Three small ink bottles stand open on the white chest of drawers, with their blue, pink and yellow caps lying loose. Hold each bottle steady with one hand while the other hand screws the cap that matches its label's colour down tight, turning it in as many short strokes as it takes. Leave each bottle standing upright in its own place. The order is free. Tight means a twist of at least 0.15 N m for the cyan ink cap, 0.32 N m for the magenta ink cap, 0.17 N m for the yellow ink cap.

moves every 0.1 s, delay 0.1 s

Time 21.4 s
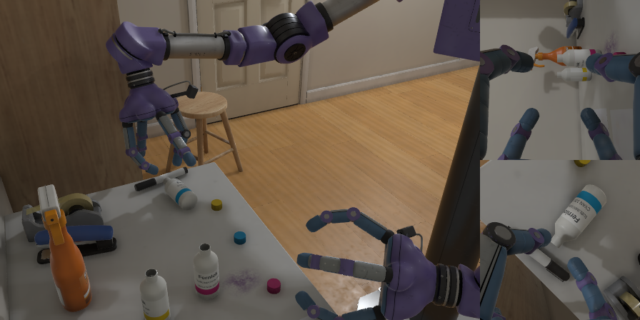C532 R459637464523592469419500441037t500472679i644500659m500528679r356500659 L531628376404503528522571567091t500555679i556500679m500444679r444500679

R500505499501501501500
R500510498
R501515497
R501518496
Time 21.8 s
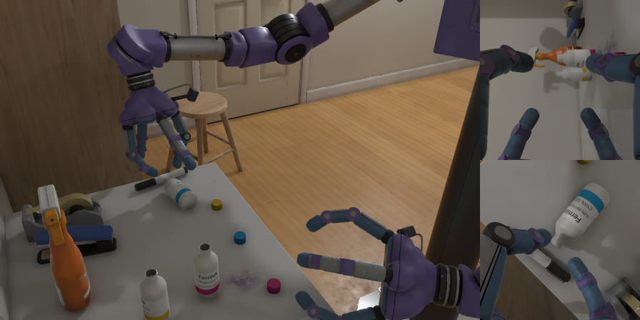C532 R459639464522593470419500441037t500472679i644500659m500528679r356500659 L531628376404503528522571567091t500555679i556500679m500444679r444500679

R501518497500501501500
R501515498
R500510499
R500506499
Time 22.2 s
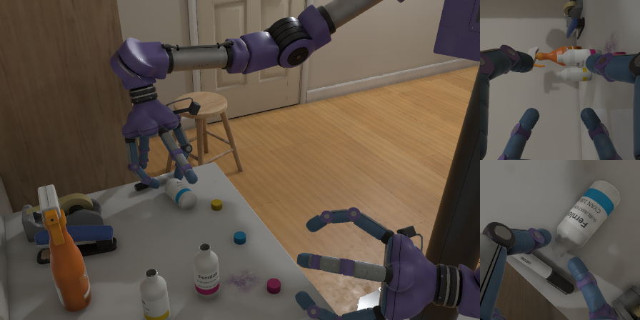C532 R459647462521593470419500442037t500472679i644500659m500528679r356500659 L531628376404503528522571567091t500555679i556500679m500444679r444500679

hold
R500501500
hold
hold
Rt500506500m500495500r498500498
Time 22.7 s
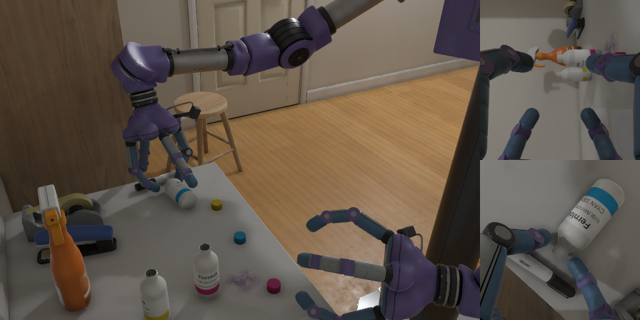C532 R459648462521593470418500442037t500472679i644500659m500528679r356500659 L531628376404503528522571567091t500555679i556500679m500444679r444500679

hold
Rt500506500m500495500
Rt500506500m500495500
Rt500506500m500495500
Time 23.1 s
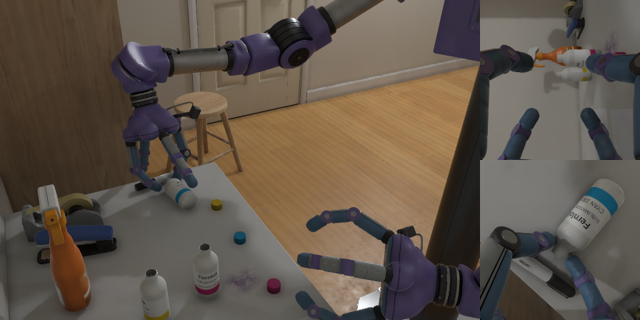C532 R459648462521593470418499442026t500478679i644500659m500524679r357500660 L531628376404503528522571567091t500555679i556500679m500444679r444500679

Rt500506500m500494500
Rt500506499m500494499
Rt500506499m500494499
Rt500504498i501500499m500494497r498500498
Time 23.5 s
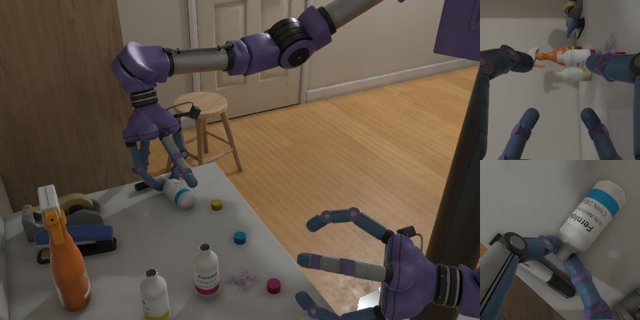C532 R459648462521593470418499442015t500484680i644500659m500519680r357500660 L531628376404503528522571567091t500555679i556500679m500444679r444500679

Rt500509494i498500501m500486492r501500501
Rt500514491i494500505m500479487r505500504
Ri492500506m500479487r508500506
Rt500514492i494500505r509500507
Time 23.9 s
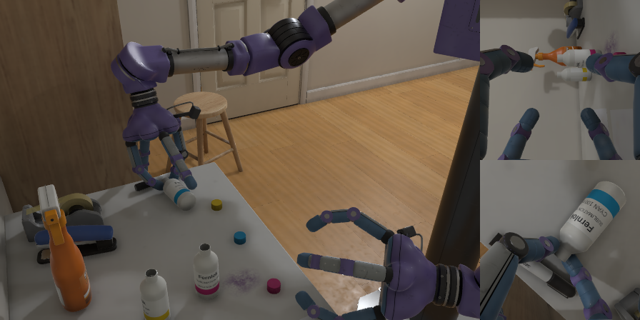C532 R459648462521593470418499442012t500486679i637500665m500517678r360500663 L531628376404503528522571567091t500555679i556500679m500444679r444500679

Ri496500503r508500506
Ri498500501r508500505
Rr504500502
Ri498500501r503500502
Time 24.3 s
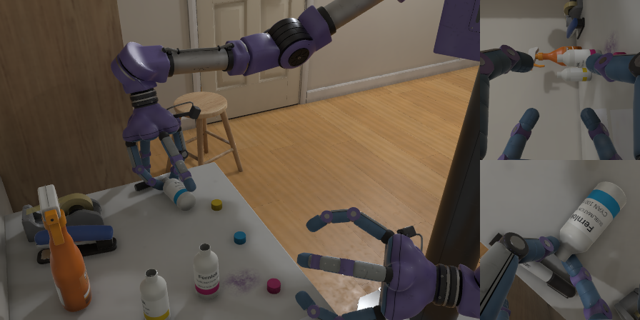C532 R459648462521593470418499442012t500486679i630500670m500517678r371500671 L531628376404503528522571567091t500555679i556500679m500444679r444500679

R500499500501500500500i495500503r506500503 Lt500496500i496500500m500504500r504500500
R500496500502499501500 Lt500495499i493500499m500507499r508500498
R501492499502499502500i495500503r504500502 Lt500497500i496500500m500504500r503500499
R501487499504498503500i496500502r505500502 Lt500495499i493500499m500507499r508500498
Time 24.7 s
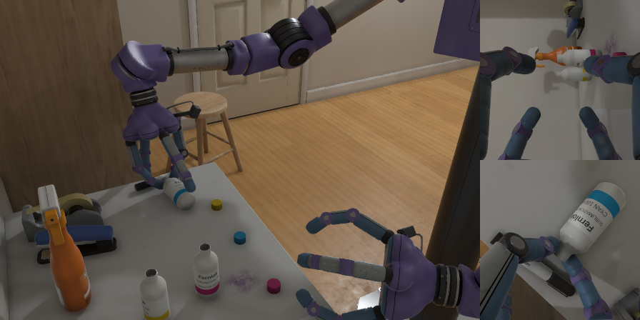C532 R459647462520594471419500441012t500486679i626500673m500517678r377500674 L531628376404503528522571567083t500551678i552500678m500448678r449500678

R501484499506497504500 Lt500501501i501500501m500499501r499500501
R503480495507494505500 Lr498500501
R505478493508490506500i497500501m500481489r504500502
R506477490509486508500
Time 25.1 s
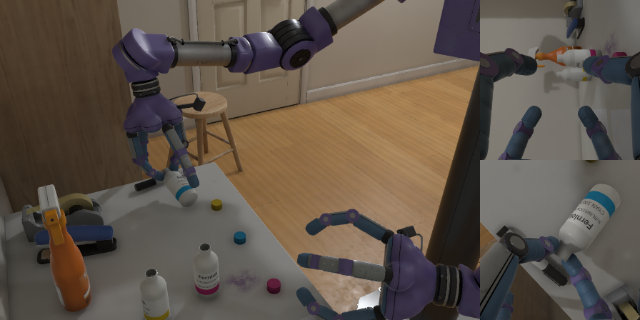C532 R460641461516596479422500438012t500486679i622500674m500517678r381500676 L531628376404503528522571567082t500551679i551500679m500449679r450500679

R509479487510483509500i497500501
R511480485510480510500i496500502
R513480483509478511500
R514481482508477513500
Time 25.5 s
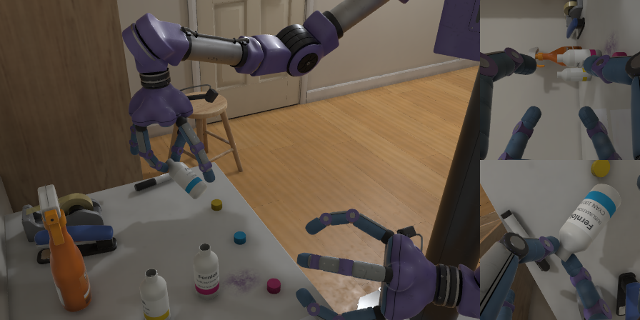C532 R463631456504600497443500418012t500486679i618500676m500517678r384500677 L531628376404503528522571567084t500552679i552500679m500448679r449500679

R514481482508476513500
R514482482506476513500
R514483481505476514500
R515485481503476514500
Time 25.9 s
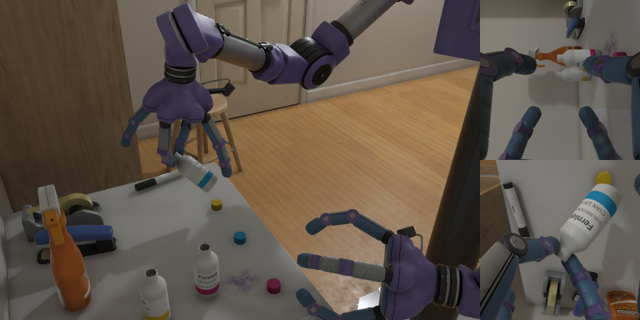C532 R468623449483599504475500403012t500486679i616500677m500517678r385500677 L531628376404503528522571567084t500552679i552500679m500448679r449500679

R516487480502476513500
R517489480501476512500
R517491479499475512500
R517492478498475511500
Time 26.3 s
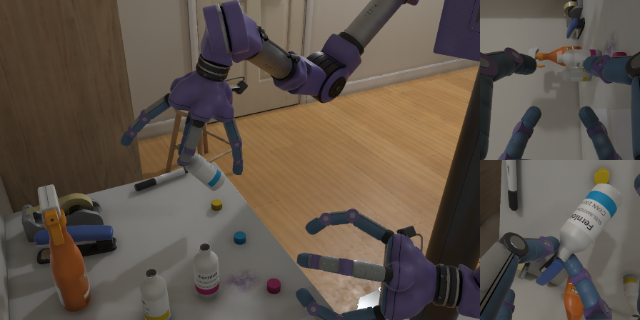C532 R475617440464593497511501401012t500486679i616500677m500517678r385500677 L531628376404503528522571567084t500552679i552500679m500448679r449500679

R517493479497475511500
R518494478496474510500
R518494478495474510500
R517493478494474509500
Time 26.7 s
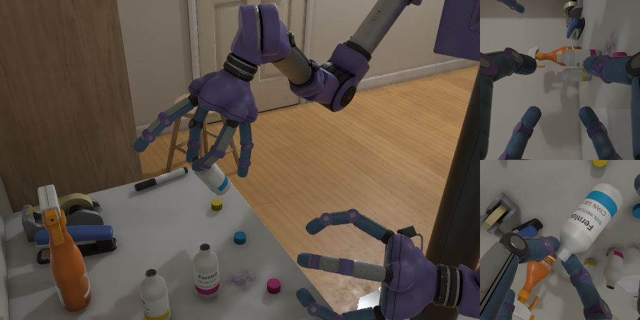C532 R482614430454586477547501412012t500486679i616500677m500517678r385500677 L531628376404503528522571567084t500552679i552500679m500448679r449500679

R517493478493474509500
R516494479491474508500
R516495479491474507500
R516496478490474505500
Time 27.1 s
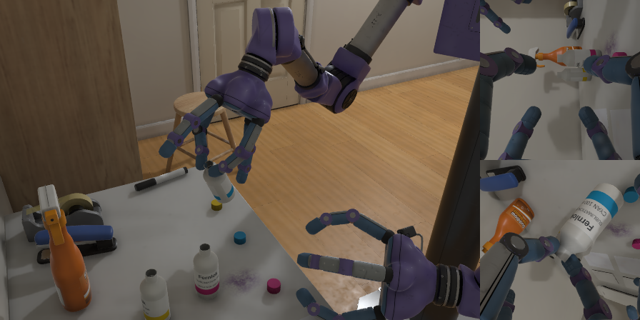C532 R489610419457576452576502435012t500486679i616500677m500517678r385500677 L531628376404503528522571567084t500552679i552500679m500448679r449500679

R516497476490473504500
R515500476490473503500
R515502476490473502500
R515504475489473501500
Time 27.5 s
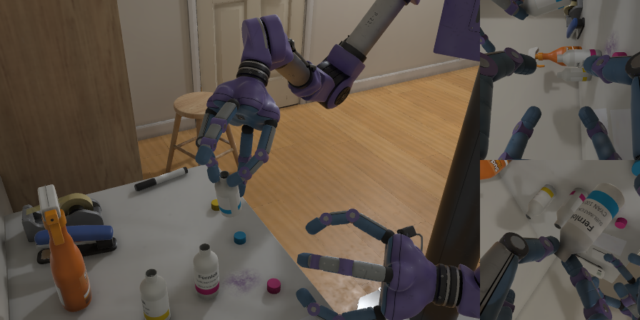C532 R495609410473568431594502465012t500486679i616500677m500517678r385500677 L531628376404503528522571567084t500552679i552500679m500448679r449500679

R514505474489473500500
R514506473490473499500
R514506473490473498500
R514506473490474497500
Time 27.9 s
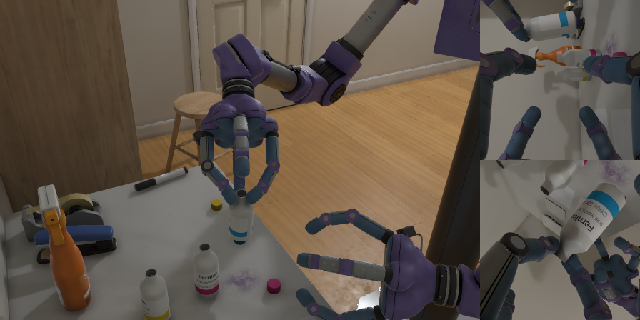C532 R504611396506555417600501508012t500486679i616500677m500517678r385500677 L531628376404503528522571567084t500552679i552500679m500448679r449500679

R514505474490474497500
R513504476492477497500
R511504479493480497500
R508503484495485497500
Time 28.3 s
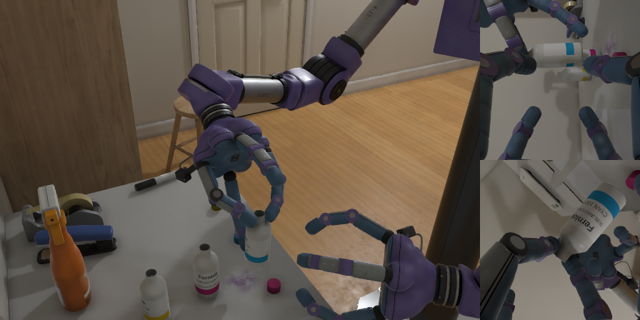C532 R510613386538543418590501543012t500486679i616500677m500517678r385500677 L531628376404503528522571567084t500552679i552500679m500448679r449500679

R506502488497489497500
R503500494499494499500
R501500498
hold
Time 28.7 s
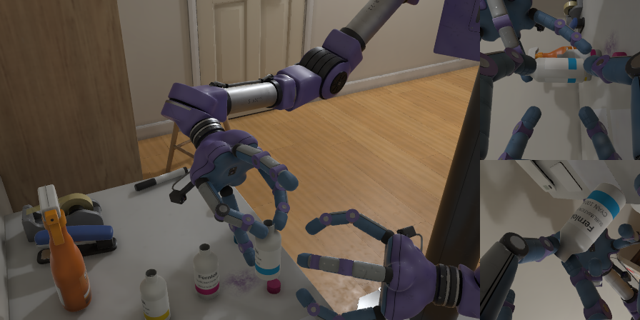C532 R513614382551538423583500555012t500486679i616500677m500517678r385500677 L531628376404503528522570567084t500552679i552500679m500448679r449500679

hold
R505500499
R511499497
R517498495
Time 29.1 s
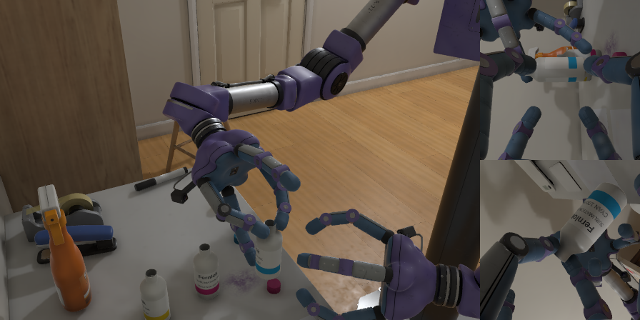C532 R514614381551539423584500555012t500486679i616500677m500517678r385500677 L531628376404503528522571567084t500552679i552500679m500448679r449500679

R520498494
R521499494499500501500
R521498494
R518499495
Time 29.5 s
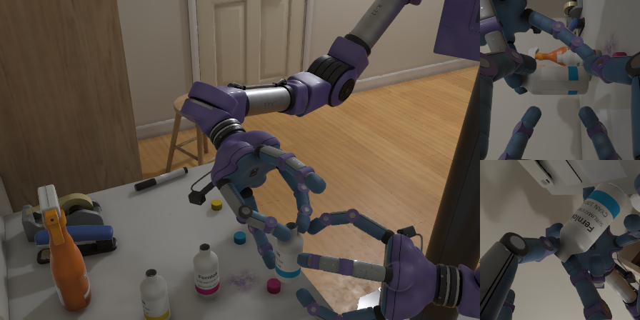C532 R522613379550539423584501555012t500486679i616500677m500517678r385500677 L531628376404503528522571567084t500552679i552500679m500448679r449500679

R515498496
R510499497
R507499498
hold
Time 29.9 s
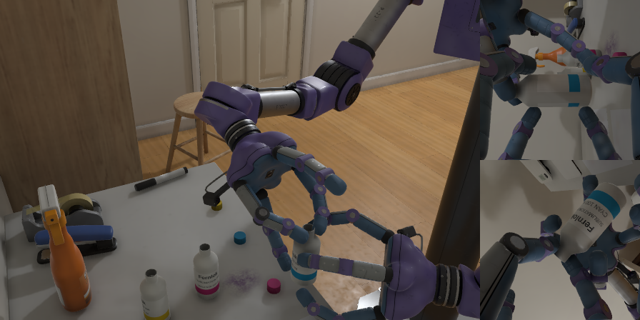C532 R528612377550539422584502555012t500486679i616500677m500517678r385500677 L531628376404503528522571567084t500552679i552500679m500448679r449500679

hold
hold
Lt500494500i494500500m500506500r505500500
Rt500515491i499500500m502481489
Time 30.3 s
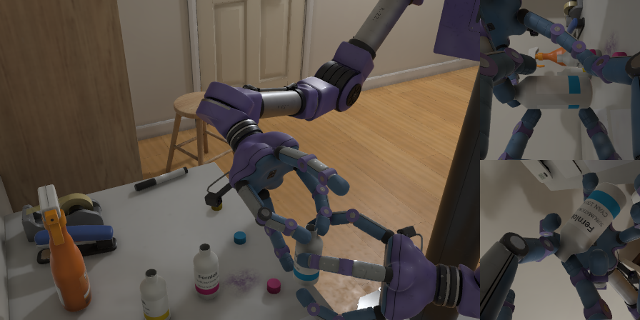C532 R529612377550538422584502555012t500486679i616500677m500517678r385500677 L531628376404503528522571567083t500552679i552500679m500449679r449500679

Lt500494500i494500500m500506500r505500500
Lt500494500i494500500m500506500r505500500
Lt500494500i494500500m500506500r505500500
Rm499481489 Lt500494500i494500500m500506500r505500500
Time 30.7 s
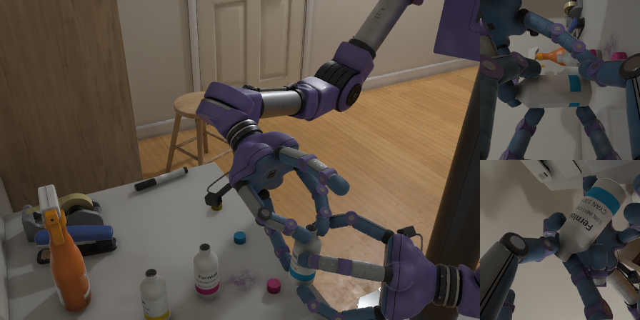C532 R529612377550538422584502555011t500486679i615500677m502517678r385500677 L531628376404503528522571567067t500543679i544500679m500456679r455500679

Lt500494500i494500500m500506500r505500500
Lt500494500i499500500m500501500r505500500
Lt500494500i500500499r505500500
Lt500498499i496500498m500504498r502500499
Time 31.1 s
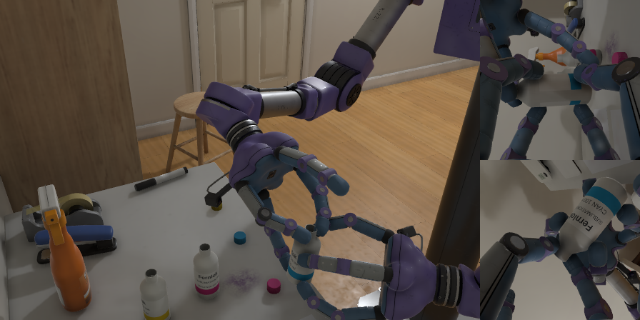C532 R529612377550539422584502555011t500486679i615500677m502517678r385500677 L531628376404503528522571567057t500536679i541500680m500459680r460500679

Lt500497498i490499497m500510497r506501498
Rm498481489 Lt500495497i487499496m500514495r509501496
Lm501512496
Li490498497
Lt500495498m503510497
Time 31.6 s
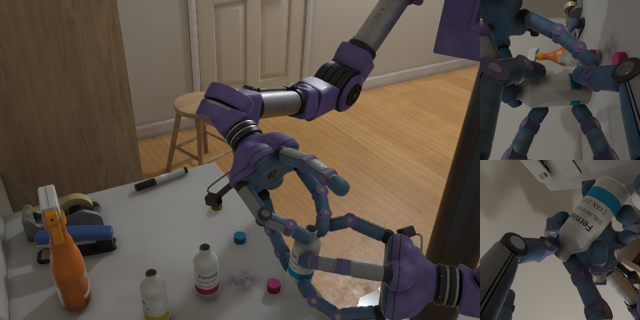C532 R529612377550539422584502555011t500486679i615500677m501517678r385500677 L531628376404503528522571567053t500535678i538501679m499462679r462498678

Li491497497r506502498
Lr506503498
Lt500497499i495498498m501505498r503501499
Rm497481489 Lt500501500i499500500m500500499r500499500
Lt500502500i502500500m500498500r498500500
Lt500504500i504500500m500496500r495501500
Lt500513500i510499500m501490500r488501500
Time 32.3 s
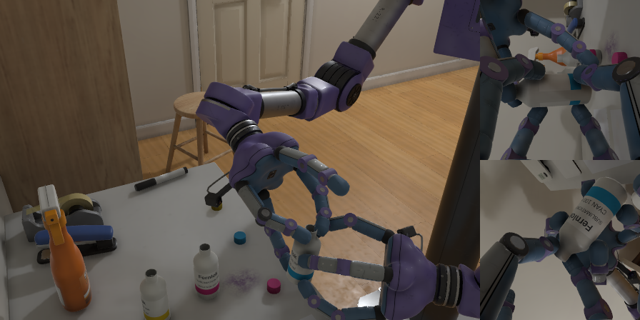C532 R529612377550538422584502555011t500486679i615500677m501517678r385500677 L531628376404503528522571567057t500536678i540502679m498460679r461498678

Lt500513500i510499500r490501501
Lt500508500i505499500m501495500r495501501
hold
R501501500500502500500
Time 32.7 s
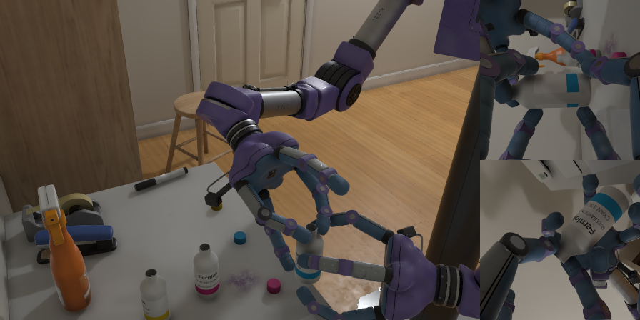C532 R529612377550538422584502555011t500486679i615500677m498517678r385500677 L531628376404503528522570567078t500549679i549501679m499451679r452499679

R501501501500505500500
R501500501500510500500m501481489
R502500501500514500500
R503500501499517500500
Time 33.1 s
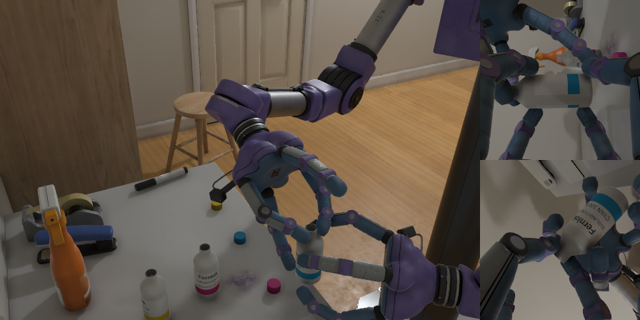C532 R529612377542539418589502546011t500486679i615500677m498517678r385500677 L531628376404503528522570567077t500549679i549500679m500452679r452499679

R503500501499520500500
R503500501499521499500
R503500501499521499500
R503500501499520500500
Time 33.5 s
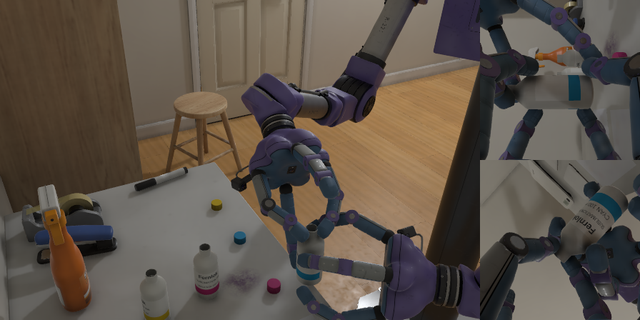C532 R529612377517538409598501519011t500486679i615500677m498517678r385500677 L531628376404503528522571567077t500549679i549500679m500452679r452499679

R503500500499519500500m502481489
R503500500500516500500
R502500500500513500500
R501499500500508500500
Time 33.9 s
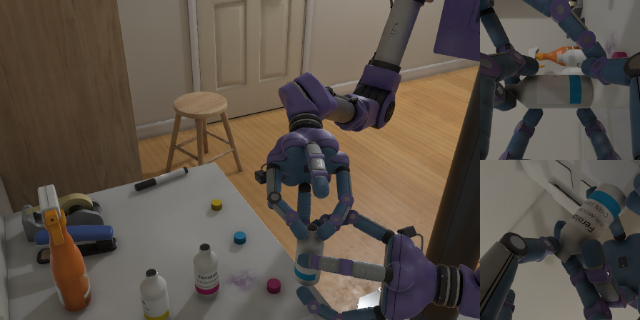C532 R529612377493537408600501493011t500486679i616499677m500517678r385500677 L531628376404503528522570567077t500548678i549500679m500452679r452499679

R501500500500504500500 Lt500500501
hold
hold
hold
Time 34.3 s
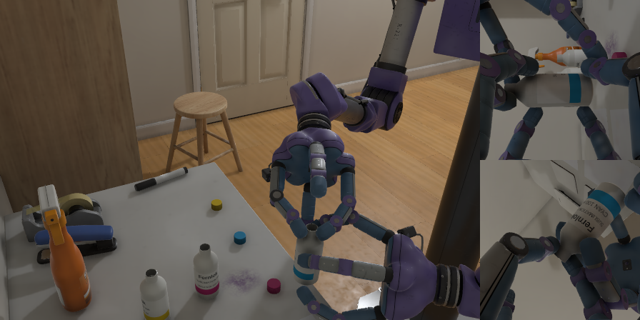C532 R530612378488537408599502488011t500486679i616498677m500517678r385500677 L531628376404503528522570567076t500548679i549500679m500452679r452499679

R500500499 L499500501t500494500i494500500m500506500r505501500
L499500502
Lt500494500i494500500m500506500r505500500
Lt500494500i494500500m500506500r505500500
Lt500494500i494500500m500506500r505500500
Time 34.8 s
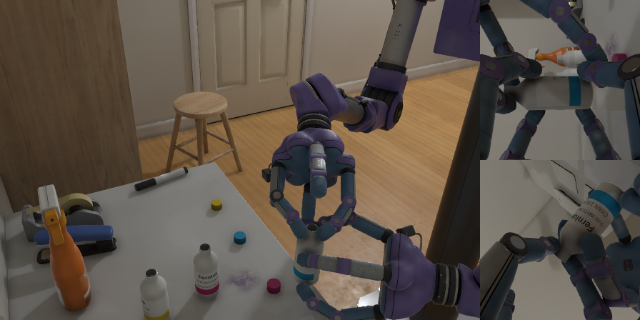C532 R530612377488537408599501488011t500486679i616500677m500517678r385500677 L531628376404503528522570567065t500542679i543500679m499457679r456500679

Lt500500499i494499500m501506500r501500500
Lt500497498i496499498m501504498r505500498
Lt500493497i492499496m501508496r510501496
Li492499496m501509496r510501496
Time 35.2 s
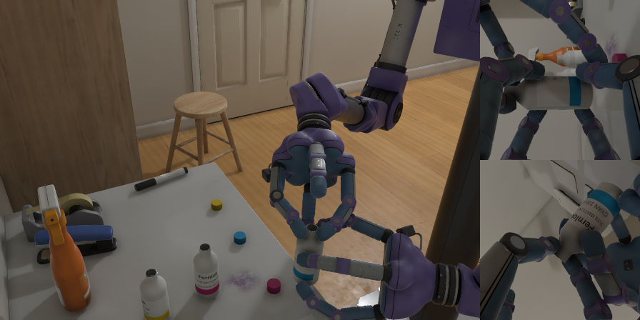C532 R530612377488537408599501488011t500486679i615500677m500517678r385500677 L531628376404503528522571567060t500540679i540501680m499460680r457500680

Li492499497
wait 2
Rt500507496m500490495 Lt500489496i485498494m501516494r516502494
Rt500501500m500499500 Lt500482492i475498489m501526488r526502489
Rt500498500m500502500 Lt500479490i471498486m501530485r530502486
Rt500496500m500503499 Lm503528486r527505488
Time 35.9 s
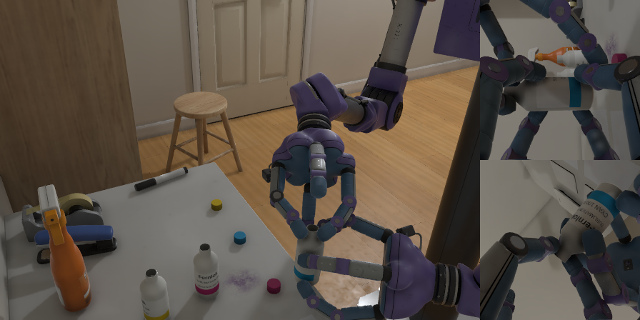C532 R530612377488537408599501488013t500486679i615500677m500518679r385500677 L531628376404503528522570567054t500537678i536502678m498463678r461497677

Rt500488499i509500496m500509499r491500496 Li475496487m504528486
Rt500487500i519500490m500512499r483500491 Li476495488m505528486r527506487
Rt500491500i523500486r477500486 Lr527507487
Ri518500487m500503501r481500487
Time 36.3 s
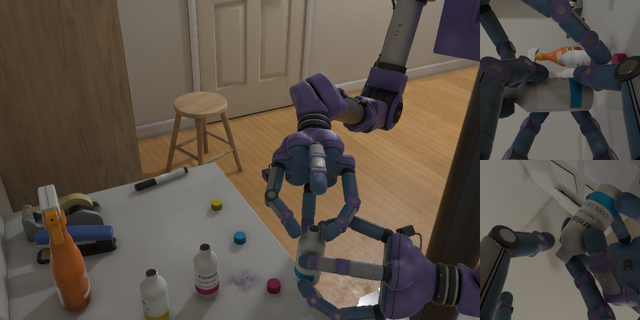C532 R530612377488537408599501488027t500477678i620500675m500524678r380500675 L531628376404503528522571567053t500536678i535503677m497463678r462497677

R500497501501500500500i512500491m500499501
R500493504504499499500i507500494r493500494 Li476494488r527508487
R500489507509499498500i504500496r496500496
R499485509513499498500i502500498r497500497 Li476493489m506527487r527509487
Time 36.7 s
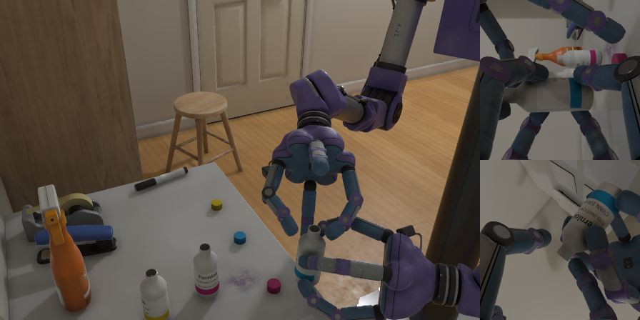C532 R530612378489539408599501488039t500472678i643500660m500530679r358500661 L531628376404503528522571567053t500536678i535503677m497463678r462497677

R496483509517500498500r497500497
R494484509520500497500r495500496
R492485508520500497500
R492487507519499498500r497500497 Li476492488m507527486r527510487
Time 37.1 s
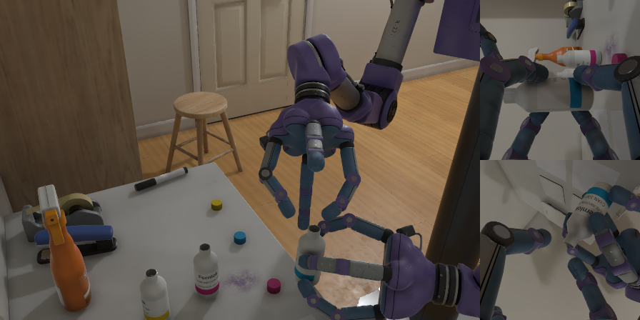C532 R528605382491559420599500489038t500472678i646500658m500529679r357500660 L531628376404503528522571567053t500536678i535502677m497463678r462497677

R493490505517499499500
R494492503514500499500
R496495502509500499500 Li476491489m508527487r527511487
hold
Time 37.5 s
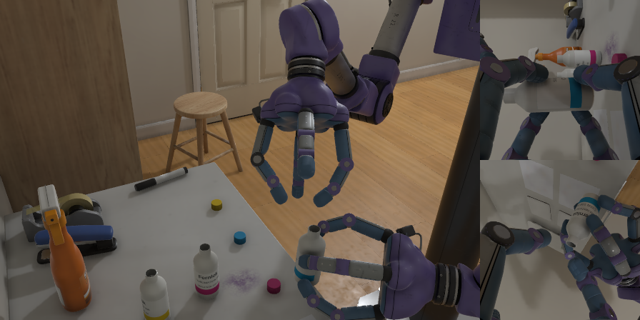C532 R525601385493576436599500489038t500472678i646500658m500529679r354500657 L531628376404503528522571567053t500536678i535502677m497463677r462498677

hold
Lt499480491i476490489r527512487
hold
Rt500496502i499500501m500504501r502500502
Rt500476507i490500508m500523506r510500508 Lt499480491m509527487r527513487
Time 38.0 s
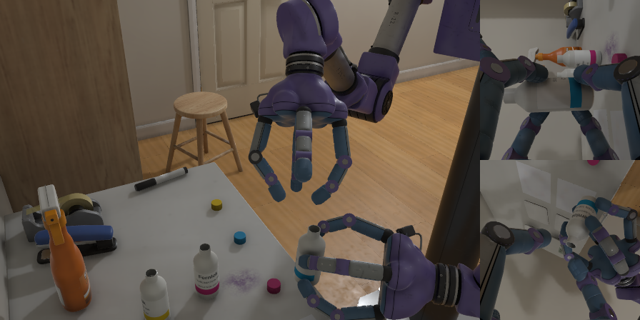C532 R525601386493579438599500489038t500471679i646500658m500529679r354500657 L531628376404503528522571567053t500536678i535502677m497463677r462498677

Rt500451508i478500516m500552507r523500516
Rt500440502i469500518m500562502r531500518
Rt500452496i474500514m500557494r526500514 Lt499480491i476489489m510527487r527514487
Rt500466492i484500507m500535492
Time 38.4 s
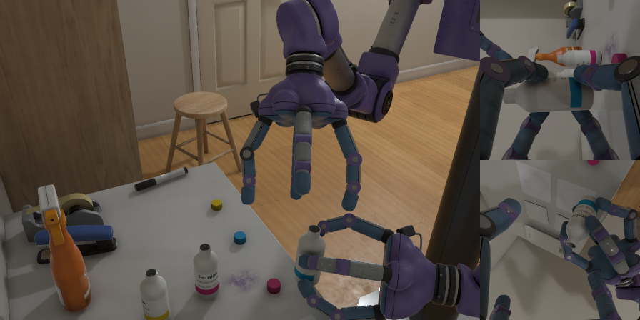C532 R525601386493579438599500489151t500414686i620500675m500585686r380500674 L531628376404503528522571567053t500537678i535502677m497464677r462498677

Rt500481494
hold
Rr501500500 Lt499480490i476488488m511527486r527515486
hold
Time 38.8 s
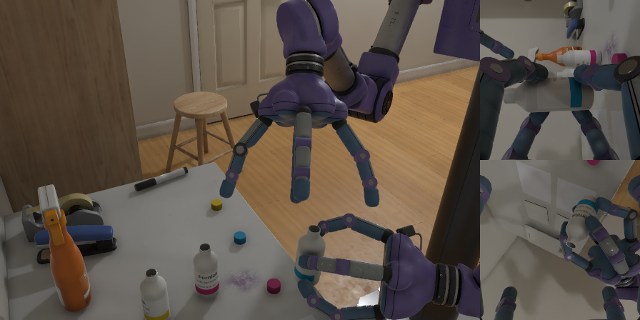C532 R525601386493579438599500489196t500389679i610500679m500609679r390500679 L531628376404503528522571567053t500537678i535502677m497464677r462499677

R499500501501500501500t500512500i491500500m500492500r509500500
R498500504502498503500t500514500i488500500m500488500r512500500
R496501507503496505500t500511500i489500500m500489500r511500500
R493502510505494508500t500507499i490500499m500490499r510500499 Lt499480490m512527486r527516486
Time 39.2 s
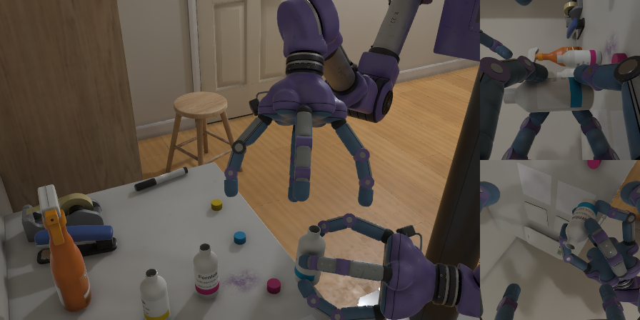C532 R524601387492579440600503491179t500401679i600500679m500600679r401500680 L531628376404503528522571567053t500537678i535502677m497464677r462499677

R491503512507493510500t500505500i489500500m500489500r510500500
R490504515508491511500t500505500i489500500m500489500r511500500
R490507516508490511500t500506500i488500500m500488500r511500500 Lt499480490i476487488m513527486r527517486
R489512517508489511500t500508500i489500500m500489500r511500500 Lt499480490
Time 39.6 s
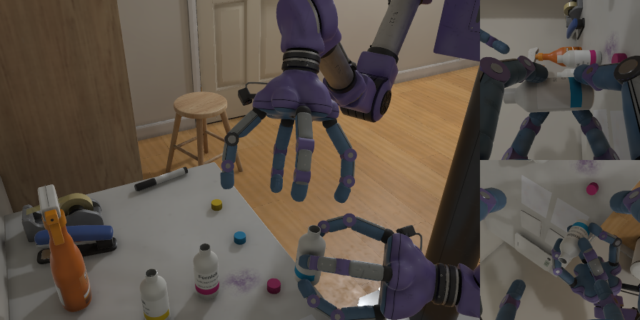C532 R520603393487584447598518504159t500408679i587500679m500587679r413500679 L531628376404503528522571567053t500537678i535502677m497464677r462499677

R489515517508489511500t500508500i489500500m500489500r511500500 Lt499480490
R489518517507489511500t500508500i488500500m500488500r511500500 Lt499480490m514527486
R489520517507488511500t500509500i488500500m500488500r511500500 Lt499480490
R488520518507488511500t500509500i488500500m500488500r512500500 Lt499480491
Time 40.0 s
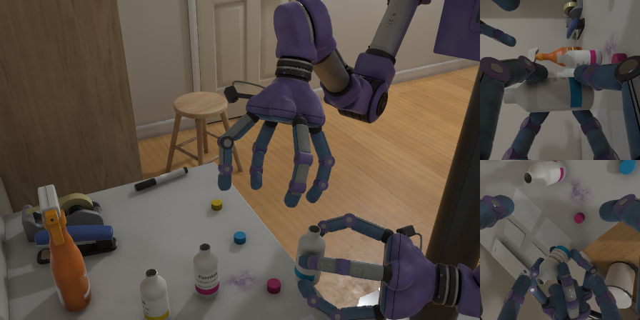C532 R516610400482586453592532523134t500419679i572500679m500572679r427500679 L531628376404503528522571567054t500537678i535502677m497464677r462499677

R488520518508489510500t500509500i488500500m500488500r512500500 Lt499480491i476486488
R489520517508489509500t500509500i488500500m500488500r512500500 Lt499480491
R489521516509488507500t500511500i488500500m500488500r512500500 Lt499480490m515527486
R489522515510489505500t500512500i488500500m500488500r513500500 Lt499479490
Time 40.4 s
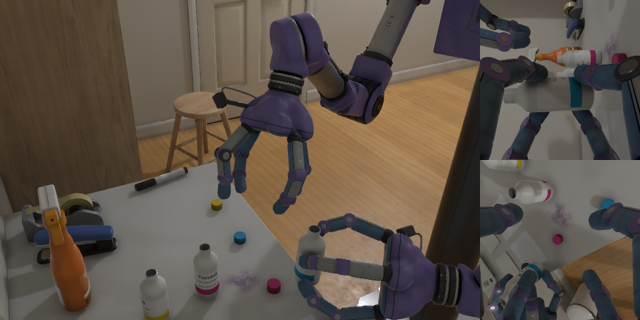C532 R510618408477589460581541543108t500430679i558500679m500558679r441500679 L531628376404503528522571567054t500537678i535502677m497464677r462499677

R490523514511490503500t500512500i487500500m500487500r513500500 Lt499479490
R491524513512490501500t500512500i487500500m500487500r513500500 Lt499479490
R491524512512491500500t500512500i487500500m500487500r513500500 Lt499480490
R492523510512492498500t500512500i487500500m500487500r513500500 Lt499479490i476485488
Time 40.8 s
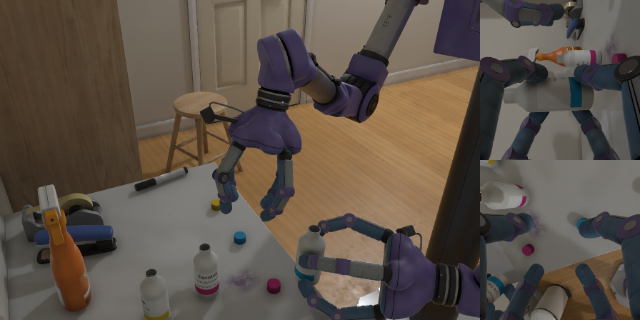C532 R506629414479594472571534561077t500446679i543500679m500543679r456500679 L531628376404503528522571567054t500537678i535502677m498464677r462499677

R493520509510492498500t500512500i494500500m500494500r506500500 Lt499479490m516527486
R494515507507494498500t500512500i495500499m500495499r506500499 Lt499479490
R496511505505496499500t500512500 Lt499479490
R498505502t500503498i492500497m500492497r509500497 Lt498479490
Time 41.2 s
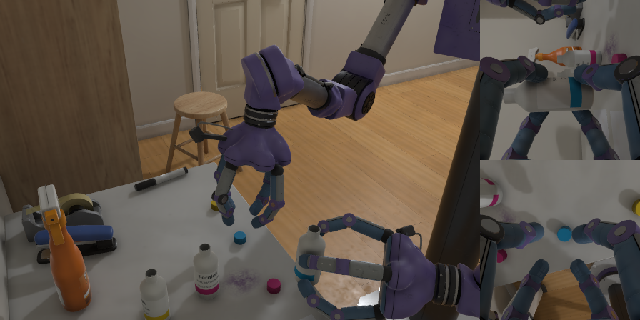C532 R504636418484597481565524572055t500460679i534500679m500534679r465500679 L531628376404503528522571567054t500537678i536502677m498463677r462499677

R500501501t500499500i499500500m500499500r501500500 Lt498479490
R500499501500500500500t500504499i496500499m500497499r504500499 Lt498479490
R500500500t500511497i491500496m500491496r510500496 Lt498479490i476484488
Rt500516494i482500491m500482491r518500491 Lt498479490m517527486
